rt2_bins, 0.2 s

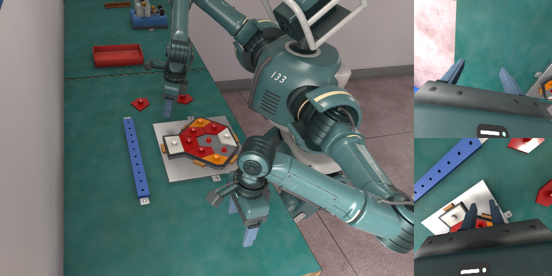R 393 -104 80, 13 -4 -99, -34 -94 -1, 28. L 330 387 110, 0 0 -100, 2 -100 0, 80. Base. Camera 588 813 762, -26 -72 -64, -96 28 8

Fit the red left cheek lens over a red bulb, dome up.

0 142 96 128 130 134 121 189 128 128 128 128 128 128 71 128 128 128
